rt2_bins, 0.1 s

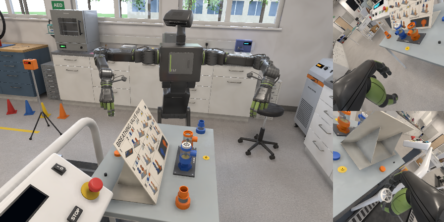R 400 -424 149, 1 -1 -100, 98 18 0, 33, tips 15 22 124, 24 70 125, 6 70 125, -11 43 56, -22 42 51. L 518 359 207, 0 0 -100, -78 62 1, 52, tips 15 -13 124, 24 -80 126, 6 -80 125, -10 -40 66, -22 -40 59. Base. Camera 1532 -183 692, -90 6 -43, 5 100 3

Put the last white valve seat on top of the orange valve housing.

0 128 128 128 128 128 128 209 128 128 128 128 128 128 128 128 128 128 128 128 128 128 128 128 128 128 128 128 128 117 128 128 128 128 128 128 128 128 128 128 128 128 128 128 128 137 134 118
